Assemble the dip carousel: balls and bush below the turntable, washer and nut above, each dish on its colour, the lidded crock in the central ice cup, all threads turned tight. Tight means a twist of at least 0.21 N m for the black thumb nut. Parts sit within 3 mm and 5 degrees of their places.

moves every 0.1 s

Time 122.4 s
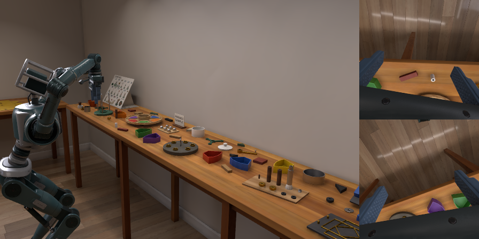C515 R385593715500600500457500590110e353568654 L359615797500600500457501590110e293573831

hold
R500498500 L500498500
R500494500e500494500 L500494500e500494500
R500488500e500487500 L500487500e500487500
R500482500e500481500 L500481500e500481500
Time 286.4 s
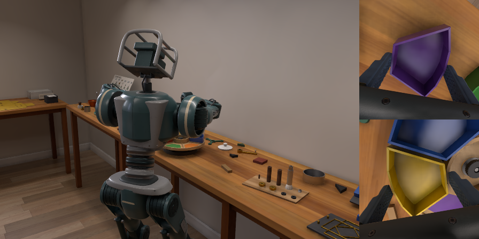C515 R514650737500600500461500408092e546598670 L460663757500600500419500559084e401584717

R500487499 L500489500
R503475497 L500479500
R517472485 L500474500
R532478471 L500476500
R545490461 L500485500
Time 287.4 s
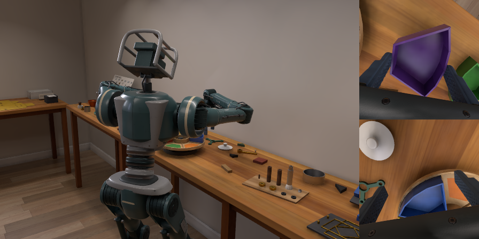C515 R548641708500600500461500408109e584598643 L460652757500600500419500559084e399580716

R552507453
R551507453
R551506453
R551506453
R552506453
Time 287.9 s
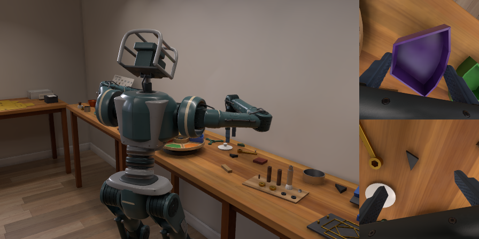C515 R576645684500600500461500408109e598599613 L460652757500600500419500559084e399580716

R551506454500500500500
R551506454
R551507453
R551506454
R551506454
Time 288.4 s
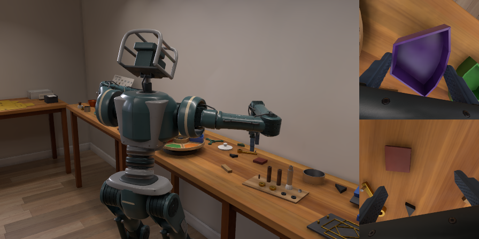C515 R604648660500600500461500408109e600595586 L460652757500600500419500559084e399580716

R551506454
R551506454
R551506453500500500500
R551506454
R551506454
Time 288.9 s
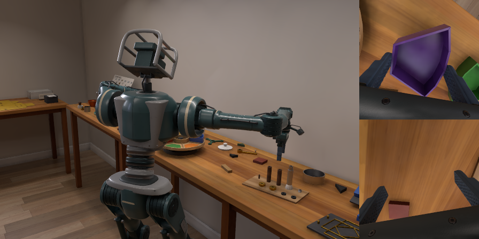C515 R633651637500600500461500408109e596591571 L460652757500600500419500559084e399580716

R550506455
R548506456
R545505460
R536505468501500500500
R525504478
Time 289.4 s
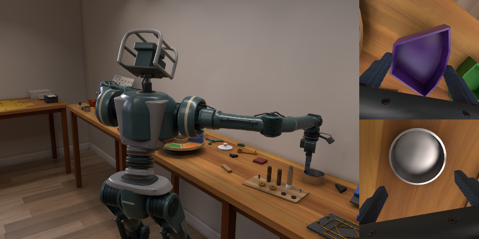C515 R658654615499600500460500408109e597592572 L460652757500600500419500559084e399580716

R513502489500500499500
hold
hold
hold
R503509501
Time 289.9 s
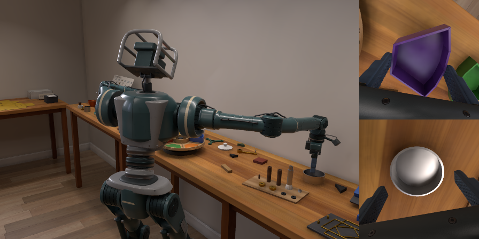C515 R661654612500600500461500408109e597592573 L460652757500600500419500559084e399580716

R505519501
R504524501
R502522500
R500514500
hold
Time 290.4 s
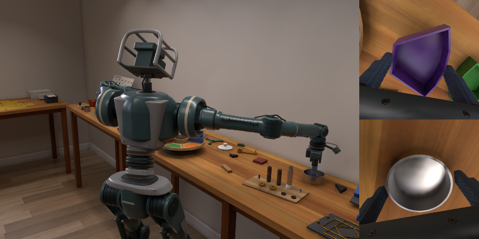C515 R663664612500600500461500408109e598595577 L460652757500600500419500559084e399580716

hold
hold
R500499500499500500460
R500500500499500500460
R500500501500500500460
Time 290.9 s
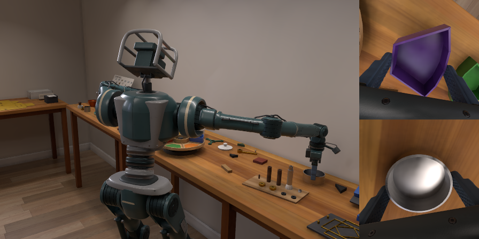C515 R662664612500600499461499408097e598595577 L460652757500600500419500559084e399580716

R501500500500500500490
R501498500500500500490 L501498500
R500489500501500500490 L502488499
R500479500 L504477497500501500500
R499474499500500500500 L513468490500504500500e505483498
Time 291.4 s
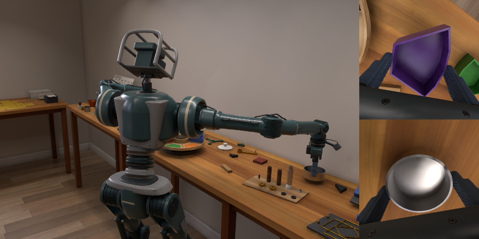C515 R663659612500600500461500408097e598594576 L462645756500600500420500560084e399578716

R499477500 L525466483500507500500e513481499
R500486500 L538474474500511500500e522486501
R501495500 L546485469500513500500e529491502
L548492467500514500500e534494502
R500500500 L544494469500513500500e532494500
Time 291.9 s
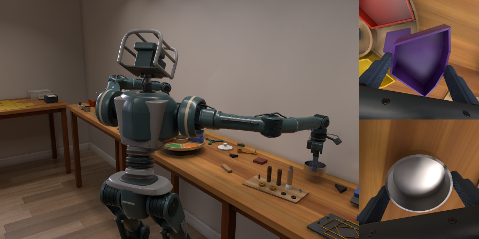C515 R663654613500600500461500408097e598593575 L481636743500600500433500574084e411571717

L533500476500510500500
L522504485500506499500
L511504493
hold
L500500500500500500500
hold
